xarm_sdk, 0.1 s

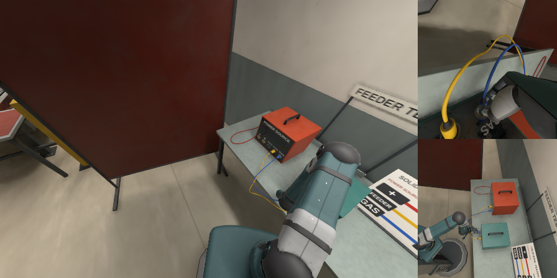R 442 -244 863, 28 -82 -50, 62 56 -56, 4, tips 17 32 124, 16 58 125, 7 45 62. Base. Camera 18 189 1749, 67 13 -73, 19 -98 0
arm.set_servo_cartesian([442.2, -244.1, 863.2, -131.9, 41.4, 168.5])
arm.set_gripper_position(36)
arm.move_thumb(17.2, 32.4, 123.8)
arm.move_index(15.9, 57.9, 125.4)
arm.move_middle(6.8, 45.2, 62.3)
base.move(0.0, 0.0, 0.0)

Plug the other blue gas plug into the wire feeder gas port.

arm.set_servo_cartesian([445.4, -249.5, 864.2, -131.8, 41.6, 168.4])
arm.set_gripper_position(0)
arm.move_thumb(21.5, 68.9, 105.9)
arm.move_index(23.4, 22.6, 105.3)
arm.move_middle(6.8, 45.2, 62.2)
